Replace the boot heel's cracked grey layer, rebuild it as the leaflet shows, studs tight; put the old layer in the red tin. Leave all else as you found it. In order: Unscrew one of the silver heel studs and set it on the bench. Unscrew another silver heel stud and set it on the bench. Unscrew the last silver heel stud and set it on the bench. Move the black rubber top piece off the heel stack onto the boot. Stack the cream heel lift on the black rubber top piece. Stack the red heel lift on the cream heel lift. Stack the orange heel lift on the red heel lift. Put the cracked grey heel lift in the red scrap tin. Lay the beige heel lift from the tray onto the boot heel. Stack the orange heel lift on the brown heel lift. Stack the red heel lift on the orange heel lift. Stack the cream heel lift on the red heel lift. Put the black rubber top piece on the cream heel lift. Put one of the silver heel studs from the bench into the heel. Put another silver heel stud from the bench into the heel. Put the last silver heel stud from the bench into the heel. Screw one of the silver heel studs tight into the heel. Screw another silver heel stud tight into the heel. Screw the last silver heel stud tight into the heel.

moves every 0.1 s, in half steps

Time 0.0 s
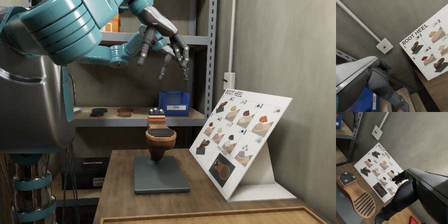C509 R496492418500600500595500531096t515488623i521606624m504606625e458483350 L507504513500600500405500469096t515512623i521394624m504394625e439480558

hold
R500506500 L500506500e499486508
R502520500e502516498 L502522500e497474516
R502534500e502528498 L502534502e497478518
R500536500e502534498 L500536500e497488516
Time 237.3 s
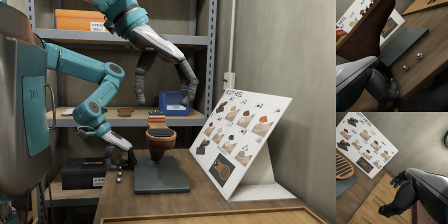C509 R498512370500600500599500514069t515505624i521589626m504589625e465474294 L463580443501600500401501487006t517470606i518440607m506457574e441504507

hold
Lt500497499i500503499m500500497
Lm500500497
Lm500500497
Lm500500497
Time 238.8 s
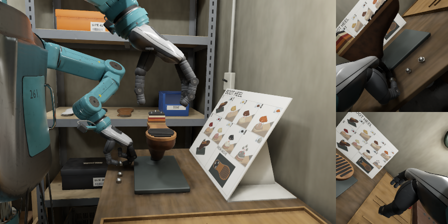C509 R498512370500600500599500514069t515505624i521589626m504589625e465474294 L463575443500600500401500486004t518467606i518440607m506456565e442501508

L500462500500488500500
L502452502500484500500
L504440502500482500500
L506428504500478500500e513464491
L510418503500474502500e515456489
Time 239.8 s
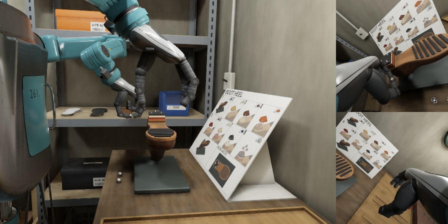C509 R498512370500600500599500514069t515505624i521589626m504589625e465474294 L472535447501600500418500443004t518467606i518440607m506456565e446473503

L554434523500470500500e492446497
L554456525502476502500e492454495
L554470523502480500500e495464490
L545488521500484500500e498486496
L535500516500486500500
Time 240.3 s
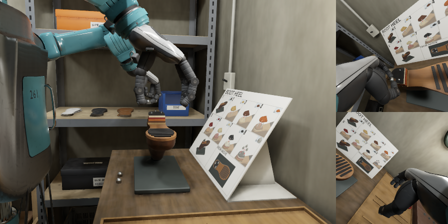C509 R498512370500600500599500514069t515505624i521589626m504589625e465475294 L484526452500600500430500429004t518467606i518440607m506456565e444462502

L523510511
L510514503502496498500
L502510502500498498500
hold
hold
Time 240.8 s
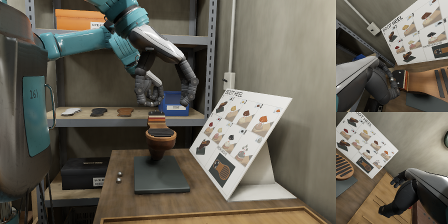C509 R498512370500600500599500514069t515505624i521589626m504589625e465474294 L487528454500600500433500426004t518467606i518440607m506456565e445464501

hold
hold
L500508498
L498514498
L498518498
L500516500
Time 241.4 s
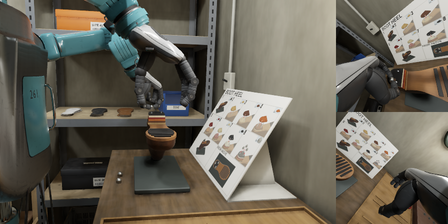C509 R498512370500600500599500514069t515505624i521589626m504589625e465474294 L487530453500600500433500426004t518467606i518440607m506456565e446465501

L500512500
L500508500t499499499i501504499
L500506500
L500504500
hold
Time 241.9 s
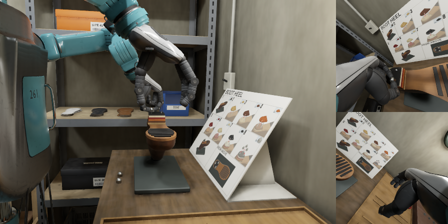C509 R498512370500600500599500514069t515505624i521589626m504589625e465474294 L487533453500600500433500426004t517467606i519441608m506456565e446466501

hold
hold
L500502500500506500500
L500504500500512500500
L500504500500514500500
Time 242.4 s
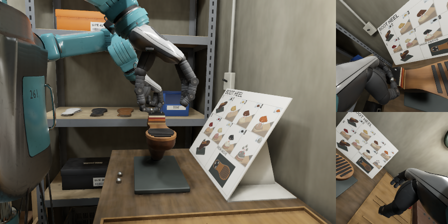C509 R498512370500600500599500514069t515505624i521589626m504589625e465474294 L487533453500600500429500429004t517467606i519441608m506456565e446467502

L500502500500512500500
L500502500500512500500
L500500500500512500500
L500498500
L500496500
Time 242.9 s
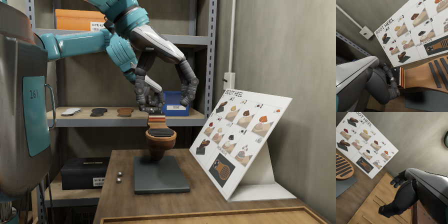C509 R498512370500600500599500514069t515505624i521589626m504589625e465475294 L487533453500600500423500436004t518467606i519440608m506456565e444466504

L500494500
L500492500
hold
Lt500497499i500505498
L500498500
hold
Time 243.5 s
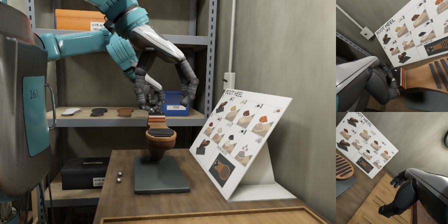C509 R498512370500600500599500514069t515505624i521589626m504589625e465474294 L487532453500600500423500436004t517467606i518441608m506456565e444466504

L500500500500508500500
L502502500500542502500e478496529
L502504500500580502500
L502506500500598500500e441506572
L502506498500602500500
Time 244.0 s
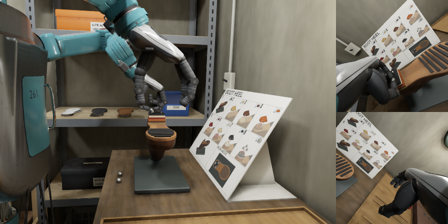C509 R498512370500600500599500514069t515505624i521589626m504589625e465474294 L487532453500600500402500479004t517467606i518441608m506456565e436466514

L502504498500602500500
L500506498498598502500e451504541
L500506498498588502500
L500504498500580500500e485500511
L500504498498574500500
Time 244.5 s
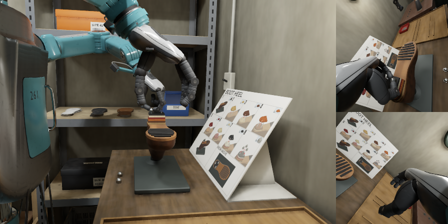C509 R498512370500600500599500514069t515505624i521589626m504589625e465475294 L488532453500600501415499553004t517467606i518441608m506456565e426467523

L500504496498572500500e506534504
L500504496500574500500e516566501
L500504496500578502500e526574492
L498504496500590502500
L498504496500600502500
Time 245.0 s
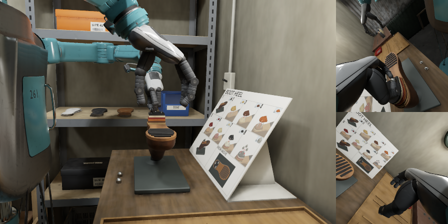C509 R498512370500600500599500514069t515505624i521589626m504589625e465474294 L488532452500600500478500597004t517467606i518441608m506456565e431480522

L498504496500604502500
L496504496500602502500
L496504498500602500500e561506426
L496504498500588502500
L496504498502550502500
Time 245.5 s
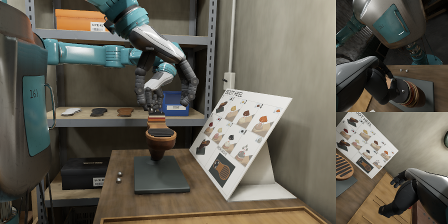C509 R498512370500600500599500514069t515505624i521589626m504589625e465474294 L488532452501600499557500582004t517467606i518441608m506456565e446484505

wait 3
Lt501498499i501503499
Lt500499500i500501500
Lt500501500i500499500
Lt500502500i500498500
Lt500503501i500497500
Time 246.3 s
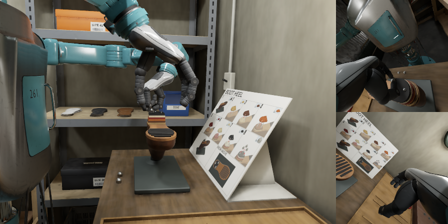C509 R498512370500600500599500514069t515505624i521589626m504589625e465474294 L488532452500600500567500574005t517468606i518440608m506456565e447484503

L498502500t500504501i500497500
Lt500506500i499494500m500501503
Lm500501506
Lt500501500m500500506
Lt500499500m500500506
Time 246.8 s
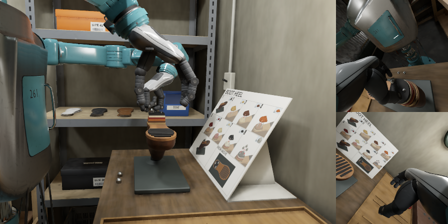C509 R498512370500600500599500514069t515505624i521589626m504589625e465474294 L487532452500600500567500574014t517475607i517434608m506457570e447484503

L500498500
L500494500m500500503
L500486500
L500476500
L496472496500492500500
